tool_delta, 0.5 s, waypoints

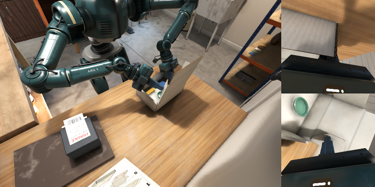R 117 464 410, 89 40 -21, 45 -81 38, 0. L 224 581 576, 37 83 -42, 75 0 66, 9. Base. Camera 610, 4 78 62, 100 -5 0

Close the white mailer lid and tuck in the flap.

R477460452493523506500 L502499503501500501491 B500500500
